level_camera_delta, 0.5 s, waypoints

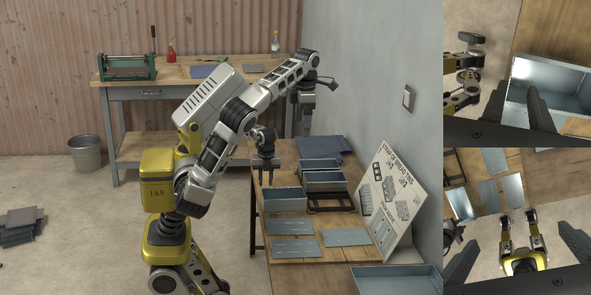R 244 576 1324, 0 100 0, 4 0 -100, 110. L 163 957 1617, 1 100 1, 100 -1 4, 28. Base. Camera 1095, -1 44 90, 100 2 0

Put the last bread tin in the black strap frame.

R500499500 L488520492500503501500 B499500500
